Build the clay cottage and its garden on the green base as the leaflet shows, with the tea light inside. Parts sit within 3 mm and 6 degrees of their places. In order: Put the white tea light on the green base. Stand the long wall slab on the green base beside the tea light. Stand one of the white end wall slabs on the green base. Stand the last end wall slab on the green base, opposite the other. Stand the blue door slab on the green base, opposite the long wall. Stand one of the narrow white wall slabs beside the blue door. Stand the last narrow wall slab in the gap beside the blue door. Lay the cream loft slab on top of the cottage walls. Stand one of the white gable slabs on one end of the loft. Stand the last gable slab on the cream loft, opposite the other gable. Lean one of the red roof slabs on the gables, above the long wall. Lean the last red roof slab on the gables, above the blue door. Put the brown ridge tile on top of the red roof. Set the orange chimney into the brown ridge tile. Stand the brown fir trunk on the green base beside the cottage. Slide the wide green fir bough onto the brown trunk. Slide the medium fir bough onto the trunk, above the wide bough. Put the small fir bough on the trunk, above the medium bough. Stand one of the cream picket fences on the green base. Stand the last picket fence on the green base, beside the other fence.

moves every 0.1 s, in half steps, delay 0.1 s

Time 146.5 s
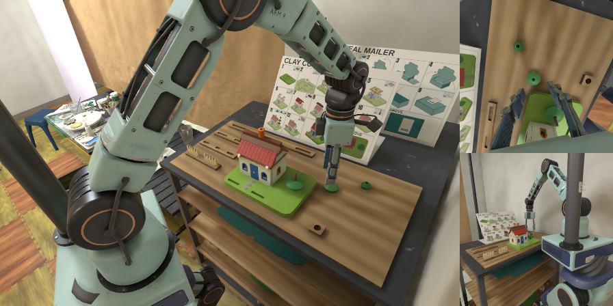C538 R558632385499600500479500402058e498510346

R511530501
R503510500
hold
hold
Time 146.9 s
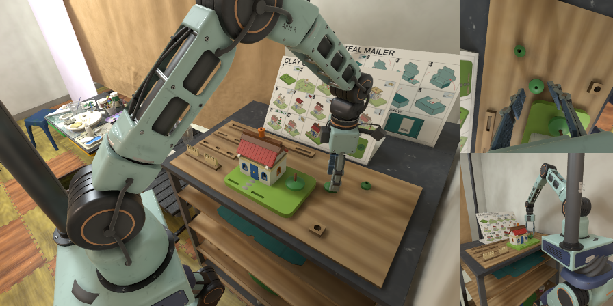C538 R559635385500600501479500402058e499512347

hold
R501520502
R501540502
R500536500498500501500
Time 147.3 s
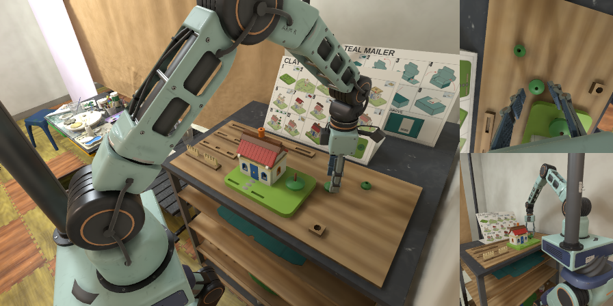C538 R559640385499600500479500402058e501514348

R500518500
hold
R500502500
R500500500500500500460
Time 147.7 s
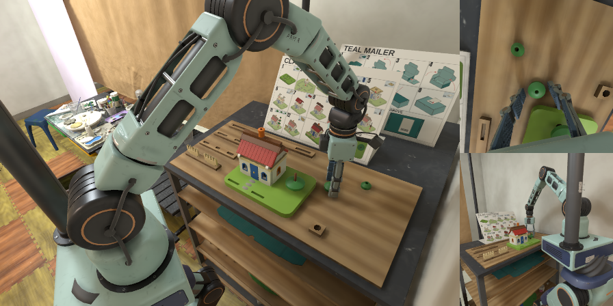C538 R559641385499600500479500402058e502516349

R500500500500500500460
R500500500500500500460
R500500500500500500460
R500500500500500500490
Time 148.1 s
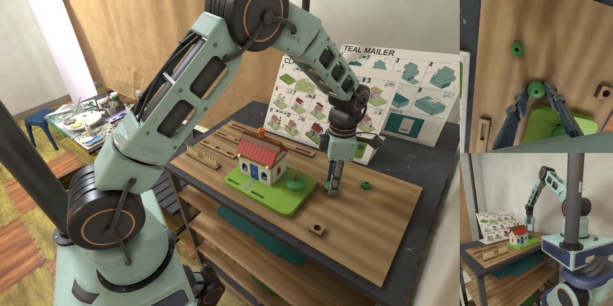C538 R559641385499600500479500402041e502516349

R500500500500500500490
R497496500500500500490
R494472499
R489444499
